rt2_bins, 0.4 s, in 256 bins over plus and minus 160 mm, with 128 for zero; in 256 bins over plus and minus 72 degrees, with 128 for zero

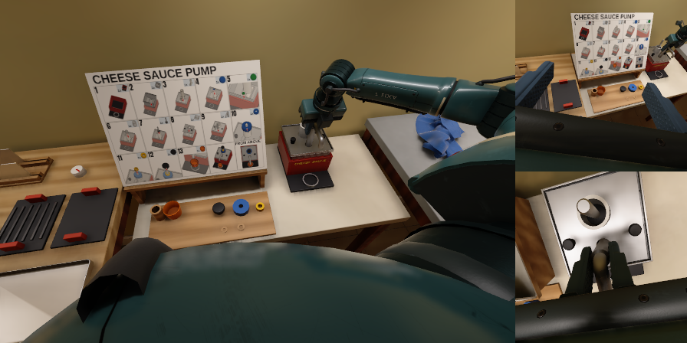R 504 -407 177, 27 -8 -96, -28 -96 0, 20. L 292 295 532, 72 -56 -40, -63 -78 -6, 110. Base. Head -25 52. Camera 97 -32 642, 56 -26 -79, -42 -91 0

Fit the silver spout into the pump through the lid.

0 128 128 121 128 128 128 233 128 128 128 128 128 128 0 128 128 128 128 128
